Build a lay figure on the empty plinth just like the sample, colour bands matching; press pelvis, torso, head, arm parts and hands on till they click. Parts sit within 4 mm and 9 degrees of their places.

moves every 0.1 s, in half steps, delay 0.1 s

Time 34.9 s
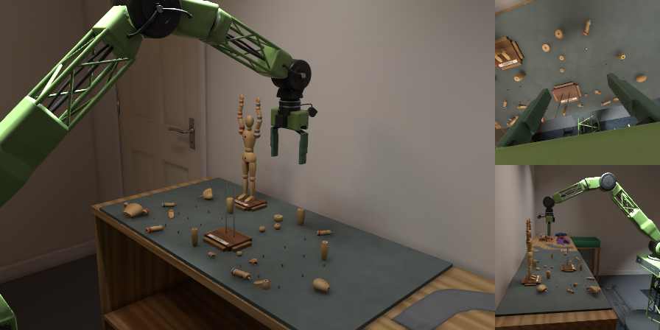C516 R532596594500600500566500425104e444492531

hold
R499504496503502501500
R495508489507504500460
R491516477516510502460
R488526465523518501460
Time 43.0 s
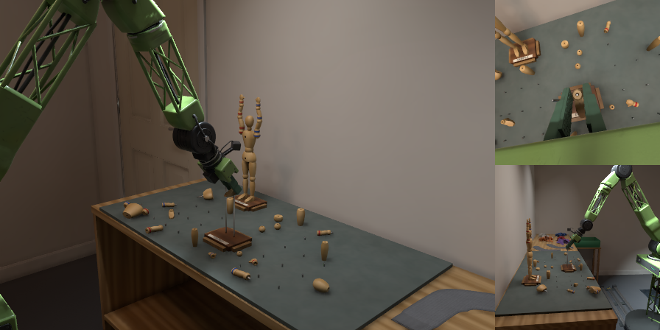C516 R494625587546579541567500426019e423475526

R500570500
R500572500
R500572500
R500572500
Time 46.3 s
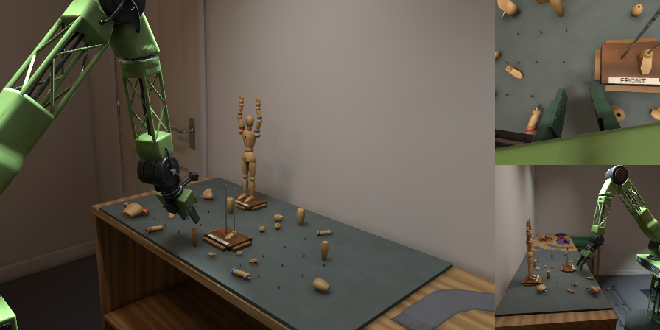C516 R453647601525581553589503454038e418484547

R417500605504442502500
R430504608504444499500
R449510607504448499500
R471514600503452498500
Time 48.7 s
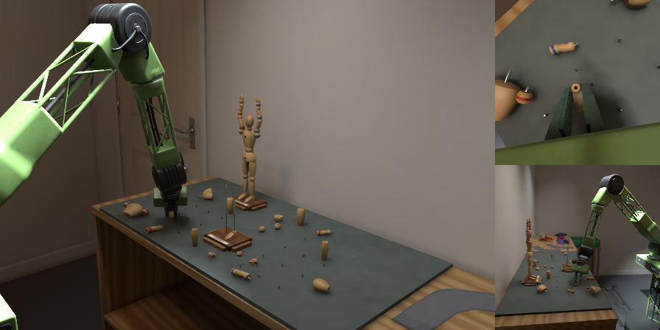C516 R435660640491579561599500515017e418502569

R510462493499508498500
R522446483501514497500
R539428469501522494500
R557418456502532492500
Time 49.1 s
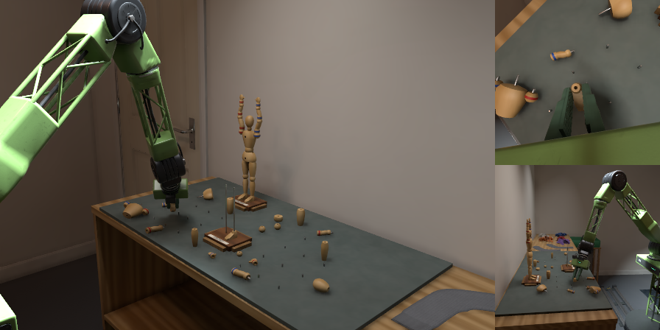C516 R440649636499579562600498505017e415493561

R568414444500540493500
R578418433501544494500
R582422425499544496500
R585424423501546497500
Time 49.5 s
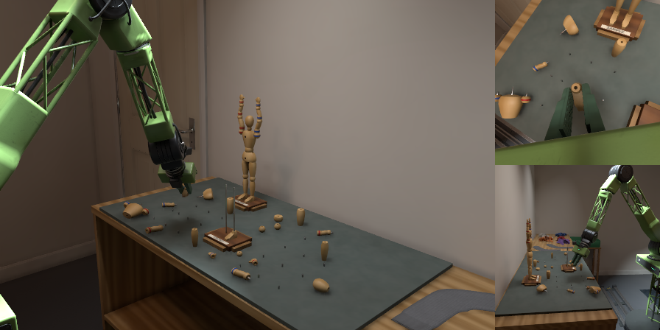C516 R456631622521578559596494474017e411479545

R585428423502546499500
R586434417501546502500
R585442416501546504500
R581454421502544506500
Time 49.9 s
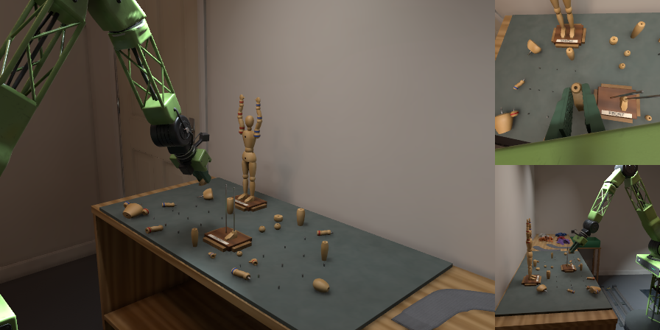C516 R474617605538577550582496444017e409469529

R568472432502536506500
R552488448501528504500
R532500469499518503500
R518506483499510503500
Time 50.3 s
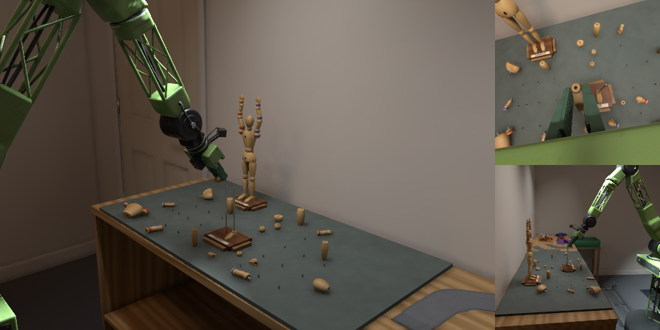C516 R485613594545579542569499427017e411467523

R507506493
hold
hold
hold
R501502502
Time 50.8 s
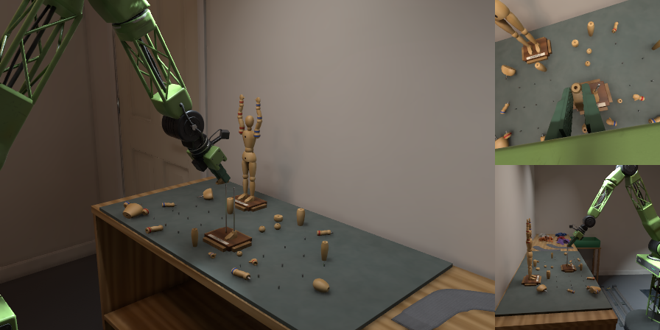C516 R486614593545579541568500426017e411467523

R501504502
R501508502500498500500
R500510500
R500512500500498500500
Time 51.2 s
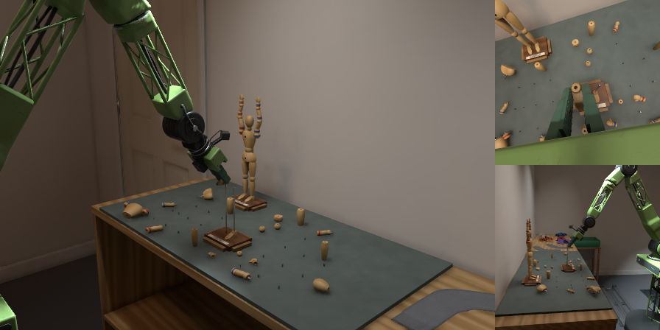C516 R486615593545579542568500427017e412468524

R500512500
R500510500
R500506500
hold
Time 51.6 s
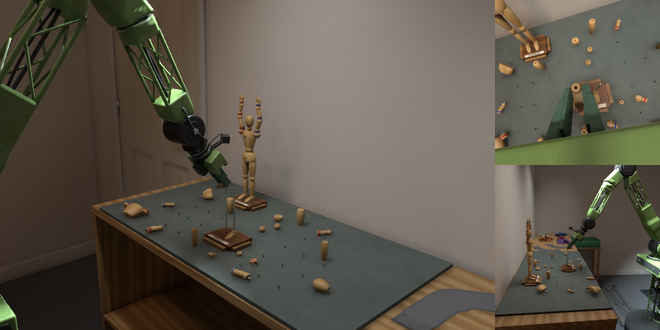C516 R486617593545579542569500427017e414469525

hold
R500510500
R500524500
R500546500
R500560500
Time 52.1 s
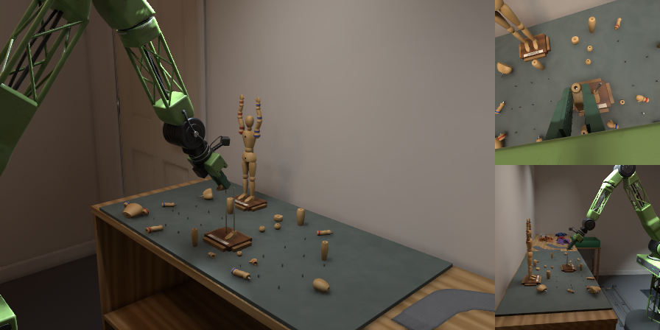C516 R486621593545579542569500427017e417472528

R500570500
R500570500
R500570500
R500572500
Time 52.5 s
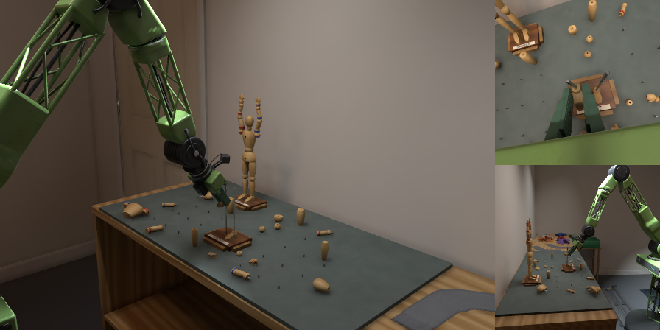C516 R486636593545579542569500427017e425481536

R500572500
R500568500
R500558500
R500546500
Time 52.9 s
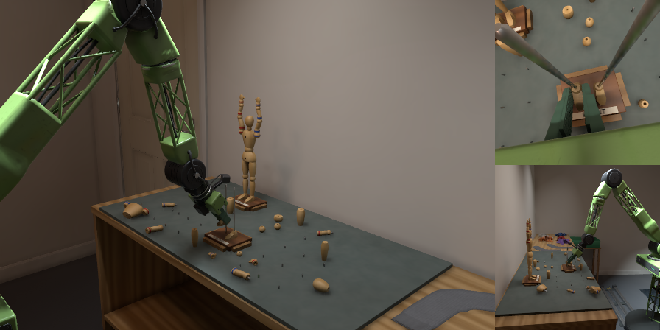C516 R486651593545579542569500427017e433492543

R500528500
R499516498
hold
R500502500
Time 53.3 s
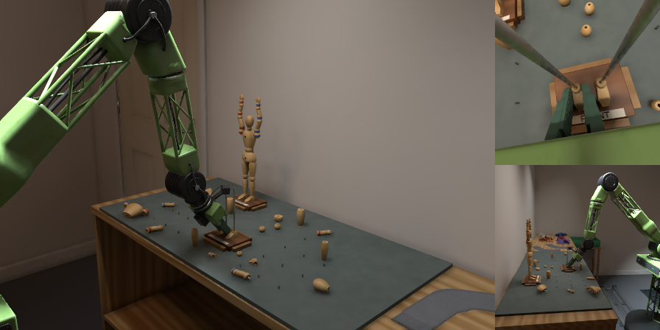C516 R486656593545579542569500427017e436495545

hold
hold
R500502500500500500510
hold
hold
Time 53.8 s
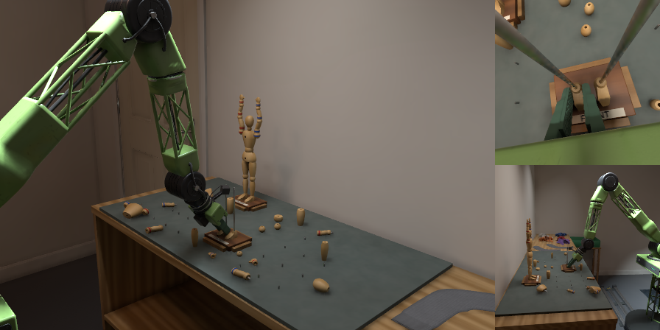C516 R486656593545579542569500427026e436495545

hold
R500498500
R496492498
R492482491501506504500
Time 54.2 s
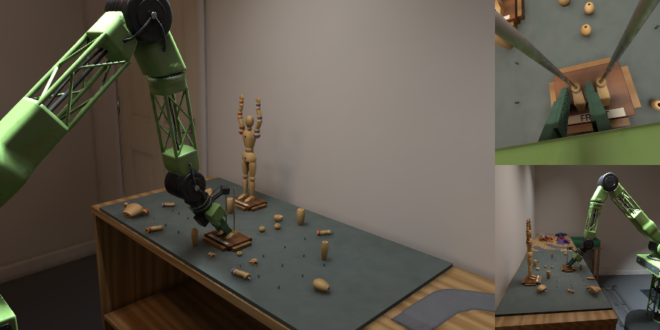C516 R486656593545579542569500427027e435494545

R487472485499514513500
R484464480499528523500
R477460477498544536500
R470460474499554544512
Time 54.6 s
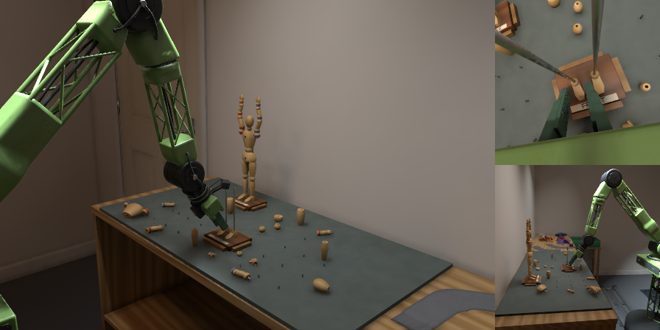C516 R482649588539586533551509415027e428486540

R465466473499556549500
R460472476499556552500
R451476478499560559500
R444480478501564565500
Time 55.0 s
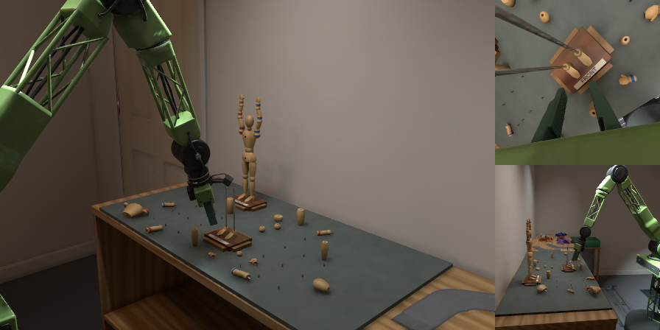C516 R473642583515597521505520402039e424479533

R444490478497564567500
R449500482496560568500
R459510489496550558500
R471514493498536547500
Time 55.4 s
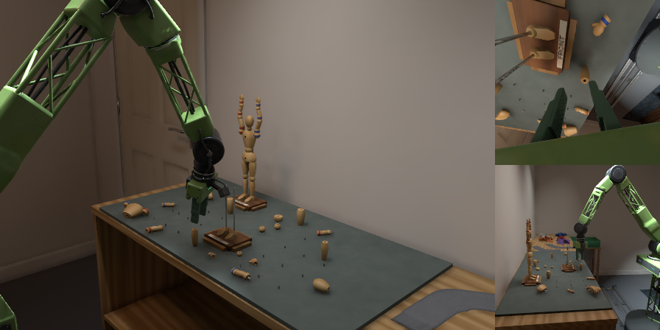C516 R463641579478596520455508411039e430481530

R483516497499522530500
R494516499500512517500
hold
hold
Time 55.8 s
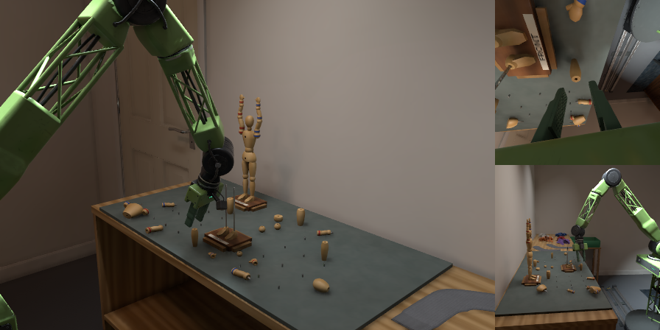C516 R460644579467591523445501417039e436485530

hold
R500514500
R500530500498500501489
R500546500
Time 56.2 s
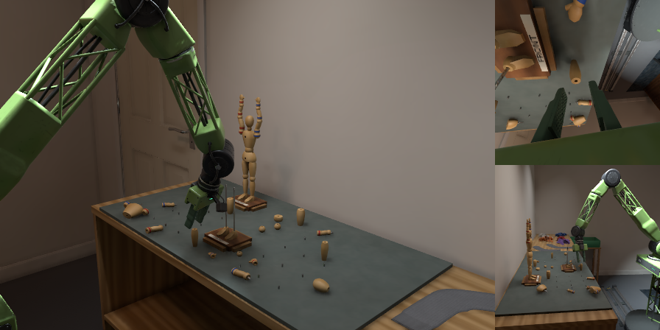C516 R460647579466591522445500417038e438487531

R500550500500500500500
R499540498
R500522500500500500472
hold
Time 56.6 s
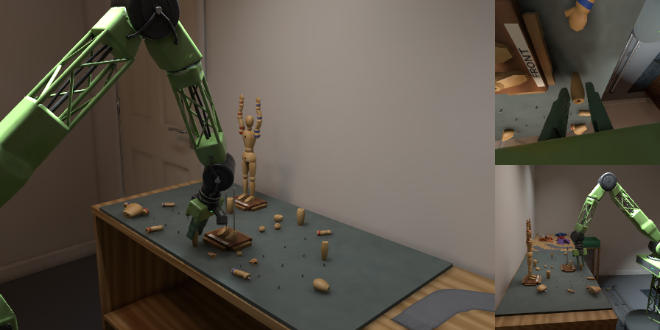C516 R460655579466591522445500416021e442493535

hold
R500502500
hold
R500496500
R500486500
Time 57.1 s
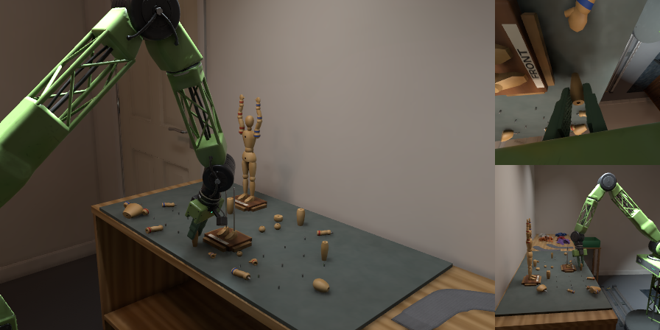C516 R460655579466591522445500416020e442493535

R501464502503498501500
R504444502503494501500
R507420503503490501500
R511404505504488502500
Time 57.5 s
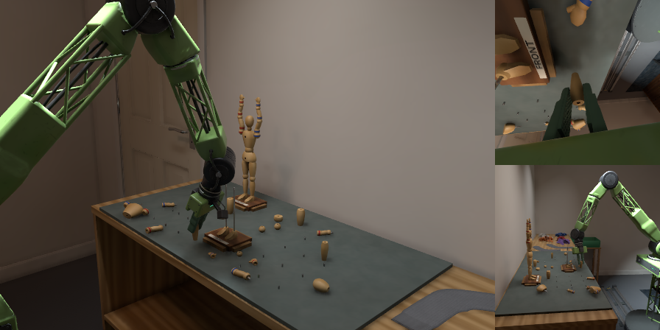C516 R461646579465591522447501415020e437486530

R521392505504486502500
R532392507504484502500
R547398512503484501500
R562408513501484497500
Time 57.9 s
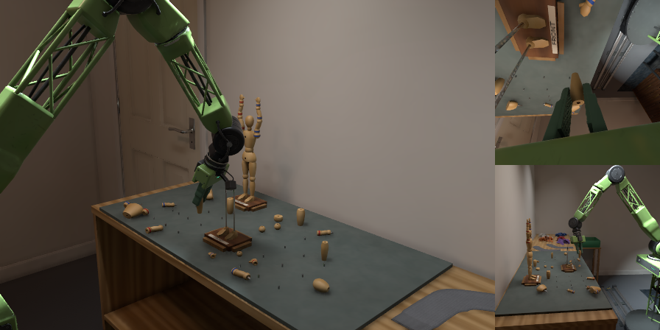C516 R466623581462590521457503410020e430477523

R574428517498484497500
R581446520496486498500
R574472517496490501500
R561490512496494501500
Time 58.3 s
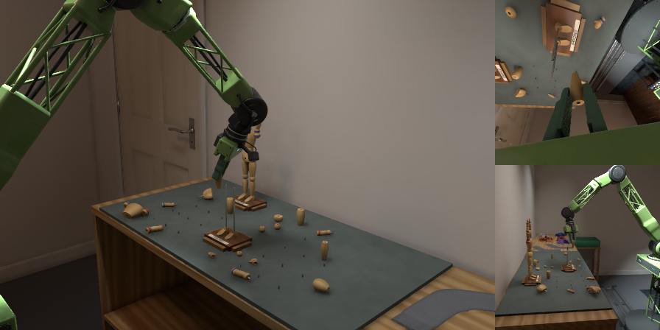C516 R482608584462591515467502406020e433480523

R539502507497496499500
R518508505
R507508503
hold
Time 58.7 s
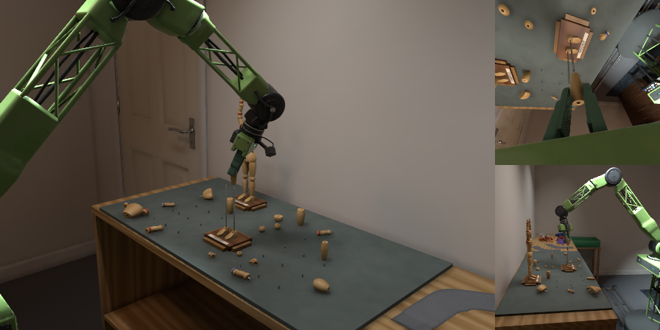C516 R489608586461591513470500405020e437483524

hold
hold
R500502500
R500506500
R500510500
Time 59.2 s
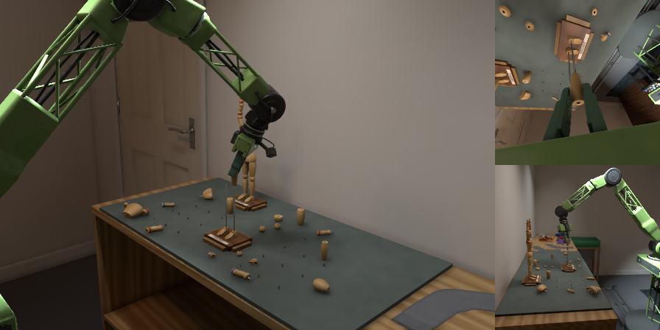C516 R489609586461591513469500405020e437483524

R500510500
R500510500
R500510500
R500508500
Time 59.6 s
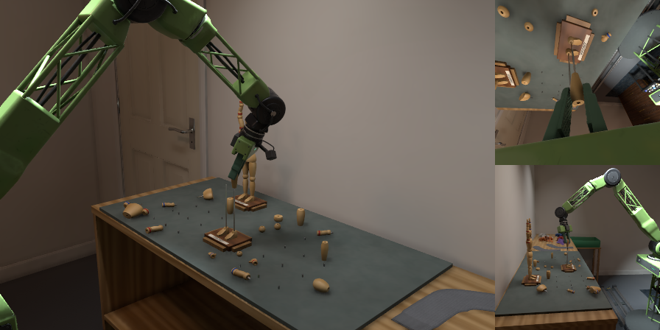C516 R489611586461591513469500405020e438484525

hold
hold
R500514500
R500528500
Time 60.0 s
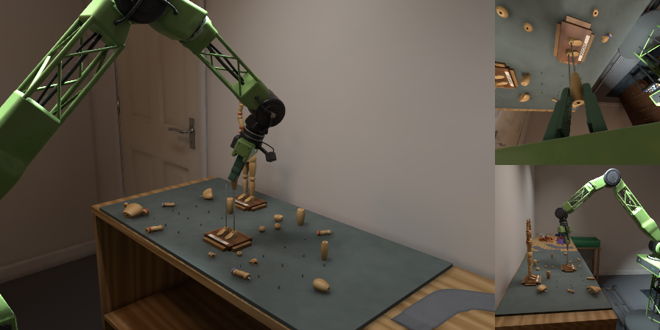C516 R489612586461591513469500405020e438485525

R501548502
R500564500
R500574500
R500576500
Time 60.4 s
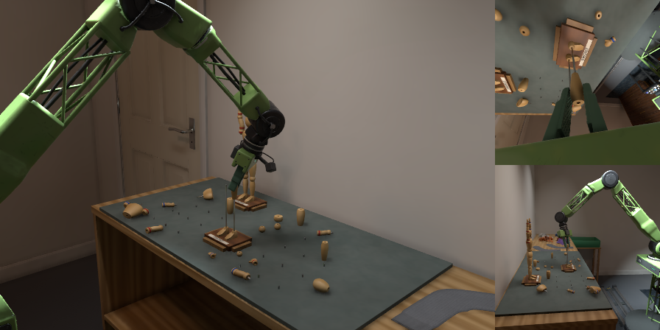C516 R489624586461591513469500405020e443490529

R502574499
R502574499
R500564500
R500552500
